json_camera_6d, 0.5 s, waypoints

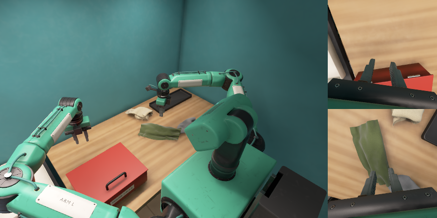R -10 21 1124, -4 79 61, 25 -59 77, 28. L -397 150 930, -3 79 61, 91 -23 34, 35. Base. Camera 841, 3 -79 -61
{"right": {"position": [-0.010, 0.021, 1.124], "rotation": [-0.968, -0.184, 0.173, 0.249, -0.588, 0.769], "gripper": 0.028}, "left": {"position": [-0.397, 0.150, 0.930], "rotation": [-0.406, -0.572, 0.713, 0.913, -0.228, 0.337], "gripper": 0.035}, "base": [0.000, 0.000, 0.000]}

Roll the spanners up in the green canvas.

{"right": {"position": [-0.022, 0.094, 1.148], "rotation": [-0.974, -0.165, 0.156, 0.225, -0.590, 0.775], "gripper": 0.105}, "left": {"position": [-0.398, 0.150, 0.930], "rotation": [-0.406, -0.572, 0.713, 0.913, -0.229, 0.337], "gripper": 0.035}, "base": [0.000, 0.000, 0.000]}
